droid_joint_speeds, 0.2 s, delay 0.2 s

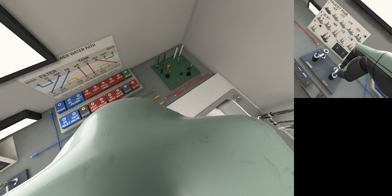R joints -99 55 54 -37 -91 63, 85 767 1046, 4 4 -100, 87 49 6, 1, tips 19 42 149, 21 70 150, 8 53 89, -13 48 80. Torso joints 684. Base. Camera 86 -20 1641, 38 -14 -91, -34 -94 0

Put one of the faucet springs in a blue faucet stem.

[0.07, -0.40, 0.80, -0.23, -0.38, -0.16, 0.90, 0.000, -0.010, 0.000, -0.003, 0.009, 0.000, 0.000, 0.000, 0.000, 0.000, 0.000, 0.000, 0.000, 0.000, 0.000, 0.00]
